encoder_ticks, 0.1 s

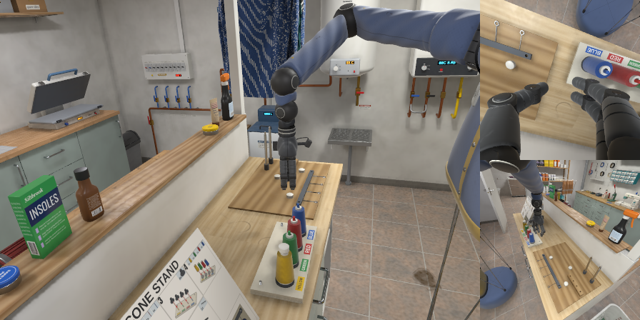R joints 103 49 -121 121 -68 -3 55, 627 -283 1041, 0 0 -100, -25 97 0, 42, tips 0 -33 176, 15 31 178, -15 32 178. Torso joints 887. Base. Camera 376 784 1600, 35 -85 -39, -94 -35 -7
3223,2603,675,3421,1273,2016,2669,42,0,-33,176,15,31,178,-15,32,178,887,0,0,2048

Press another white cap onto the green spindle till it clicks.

3218,2667,677,3388,1259,2016,2657,42,0,-33,176,15,31,178,-15,32,178,884,0,0,2048
